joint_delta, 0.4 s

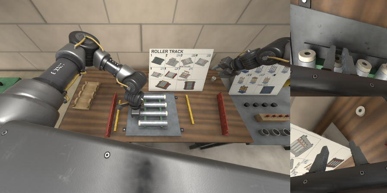R joints 103 44 -124 83 -36 0 -24, 701 -362 184, 51 17 -84, -31 -88 -36, 48. L joints 86 12 -116 121 -69 -17 116, 368 109 49, 1 0 -100, 98 17 1, 16. Torso joints 818. Base. Head 10 57. Camera 119 12 660, 53 10 -84, 18 -98 0

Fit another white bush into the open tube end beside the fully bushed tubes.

R398457505337591448294500 L497501499497502498496500 T502 B500500500
